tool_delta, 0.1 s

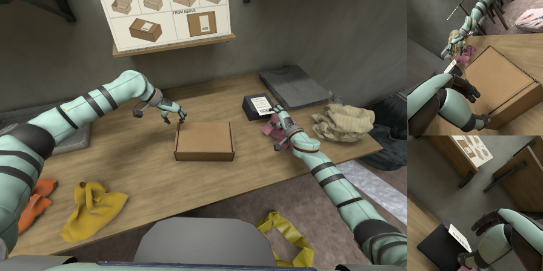R 300 537 484, -17 67 72, -15 -74 65, 44, tips 13 11 104, 18 68 105, 4 68 105. L -114 493 418, 0 100 0, -99 0 -13, 33, tips 13 -16 104, 18 -62 105, 3 -62 105. Base. Head 1 51. Camera 1434, 0 81 58, 100 0 0

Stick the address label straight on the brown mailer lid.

R498504515500500500492t500505500i500495500m500495500 L500500500500500500499t500500500
